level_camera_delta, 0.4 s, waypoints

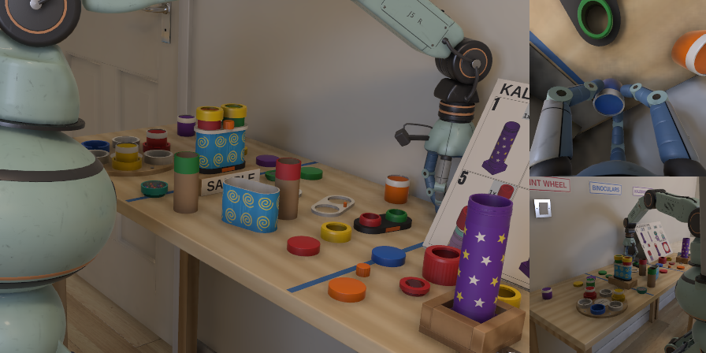R 343 415 1220, 1 100 0, 43 0 90, 36, tips 0 -31 146, 11 6 146, -29 17 146. Base. Camera 451, 2 30 95, 100 -6 0

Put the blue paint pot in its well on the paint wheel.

R499453500500500500482t500521491i478487483m527484487 B500500500
